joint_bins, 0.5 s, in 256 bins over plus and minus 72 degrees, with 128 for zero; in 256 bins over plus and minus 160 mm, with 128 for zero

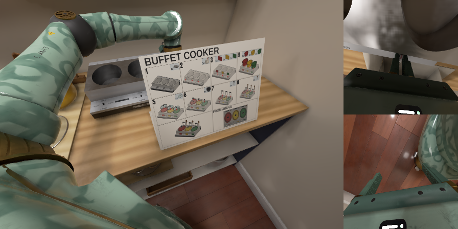R joints 31 32 -123 57 -141 21 -110, 83 -323 363, -26 0 -97, -1 100 0, 110. L joints 114 39 -107 72 145 -103 112, 588 261 926, -13 -15 -98, 76 -65 0, 9. Torso joints 234. Base. Head 30 50. Camera 178 39 1263, 56 32 -77, 50 -87 0

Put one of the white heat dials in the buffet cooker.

128 128 128 128 128 128 128 255 125 128 128 127 125 131 126 0 128 128 128 128 128 128
